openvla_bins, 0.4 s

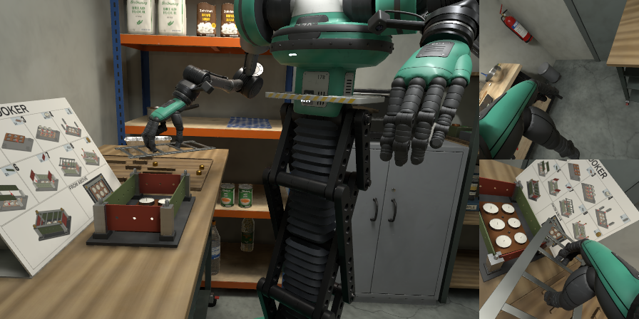R -210 -38 933, -4 97 24, -82 11 -56, 56, tips 16 12 125, 23 83 125, 6 83 125, -10 43 56, -22 42 51. L 217 -18 427, -2 97 24, 66 -16 73, 96, tips 15 12 123, 21 -106 124, 4 -106 125, -13 -107 122, -28 -104 102. Base. Camera 1191, 3 -97 -24

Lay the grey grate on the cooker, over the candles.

129 140 83 130 71 114 112 128 128 128 128 128 128 128 128 128 128 128 128 128 128 128 128 128 128 128 128 128 255 128 128 128 128 128 128 128 128 128 128 128 128 128 128 128 128 128 128
